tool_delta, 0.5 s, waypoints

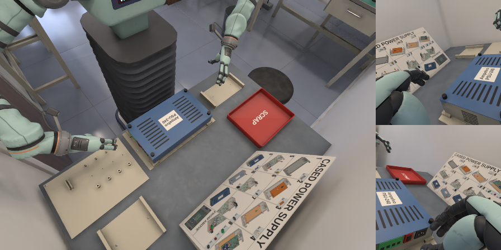R -204 580 243, 29 86 41, 94 -18 -27, 22, tips 13 22 105, 17 57 106, 3 57 105. L 146 579 554, -45 86 -24, -16 18 97, 81, tips 13 31 88, 18 -110 90, 3 -111 91. Base. Camera 731, 7 88 48, 100 -8 0

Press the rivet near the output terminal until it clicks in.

done
